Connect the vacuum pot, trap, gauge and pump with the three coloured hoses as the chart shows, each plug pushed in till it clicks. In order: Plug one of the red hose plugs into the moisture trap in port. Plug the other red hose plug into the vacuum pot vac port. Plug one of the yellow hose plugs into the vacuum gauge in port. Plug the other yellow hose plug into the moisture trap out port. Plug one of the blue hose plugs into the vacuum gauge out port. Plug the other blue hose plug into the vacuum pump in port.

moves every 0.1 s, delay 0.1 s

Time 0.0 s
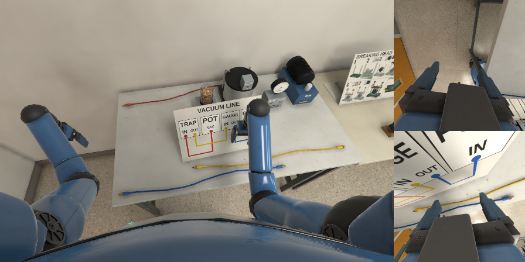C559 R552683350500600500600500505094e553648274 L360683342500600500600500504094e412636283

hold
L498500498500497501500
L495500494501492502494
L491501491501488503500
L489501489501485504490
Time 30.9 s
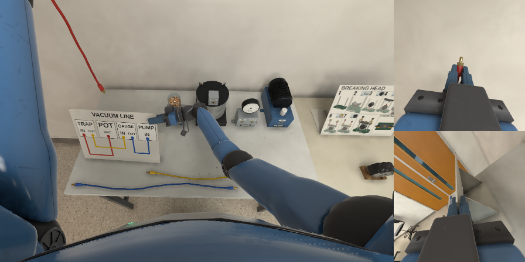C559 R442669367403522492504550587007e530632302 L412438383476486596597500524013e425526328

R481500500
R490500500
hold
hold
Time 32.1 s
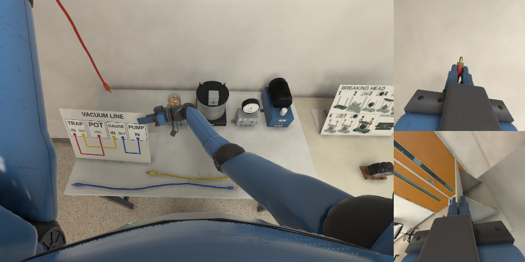C559 R432669367403522494506550586007e524627304 L412438383476486596597500524013e425526328

R503499500500499500511 L501500500
R516496500 L506499499
R531493502500500500515 L511499498
R544496503499502498500 L516499497
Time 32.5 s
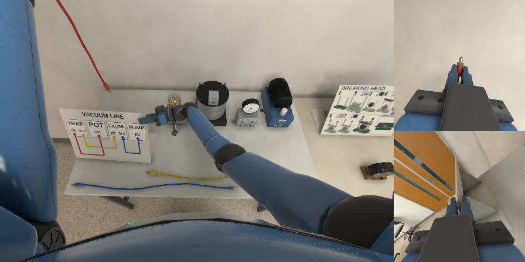C559 R435668367403522493505550586013e527629303 L413438383476486596597500524013e427526328

R551502505497504495500 L520499498
R550513507494506492500 L522499498
R546522508493509490500 L523499497500501500500
R542526508492510489500 L526502498500506500500
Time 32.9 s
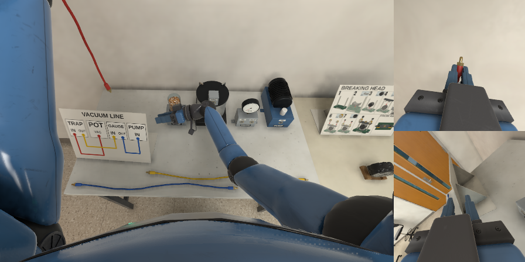C559 R456670370405530497514553583028e537636297 L420438382476486596597500524013e433526329

R540527508491511488500 L530504498500512500500
R540527507492512488500 L533505498500515500500
R540526505492512488500 L537505497500516500500
R541524504492512489500 L543504496500516500500
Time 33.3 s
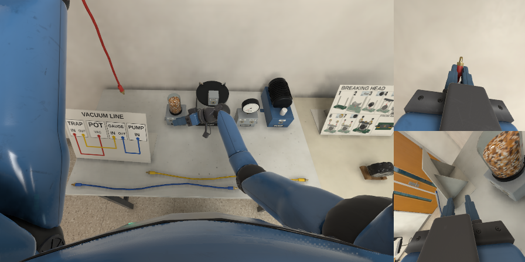C559 R475682373412546508537559572028e544641291 L433440381491486599600500509013e438527330

R542523503492513489500 L547504496500515500500
R543522502492513489500 L551505496500515500500
R543521502493514490500 L553505495500515500500
R543520500493514490500 L554504495500515500500
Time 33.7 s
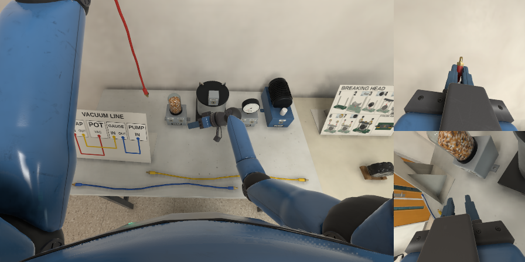C559 R493692375424562518560558555028e548643286 L454442380514486598599500486013e446530332

R543518498494514490500 L554504494500515500500
R543516497494515491500 L554505494500515500500
R542516496494515491500 L555505493500515501500
R543514495494515491500 L555505493499514501500
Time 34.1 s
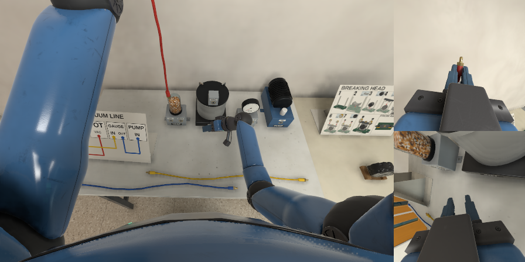C559 R512701374438574526578553534028e552646280 L478444378535486592593500464013e458532331

R543513493494516492500 L555504494499513500500
R543512492495516492500 L554505494500513500500
R543511491496516491500 L554505492500513501500
R542509490496516492500 L553505492499514501500
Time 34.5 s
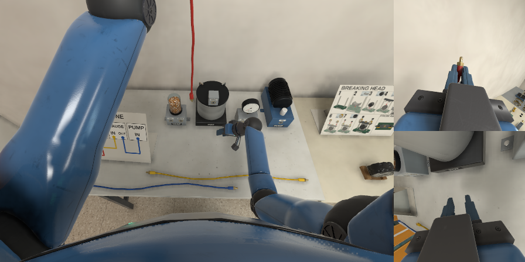C559 R532707372455583532589544509028e554648274 L502447376554487583584500446013e471534329

R541507489496517492500 L551505492499514500500
R541506487496517492500 L550507492500513500500
R541506486497516492500 L550509491500513501500
R541505484497516492500 L549514491500513501500
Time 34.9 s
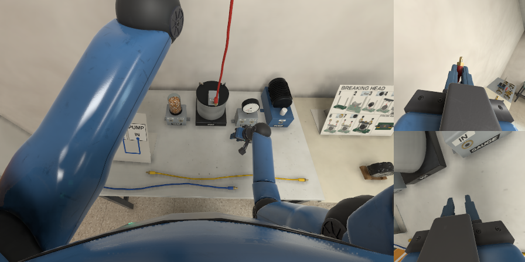C559 R551710367475590536593533483028e555649267 L526449373570489571571500430013e482536325

R540503484497517493500 L549519491500512500500
R539502482498517493500 L548524491500512500500
R539500481498517492500 L547527491500511500500
R538499480498517492500 L546529490500511500500
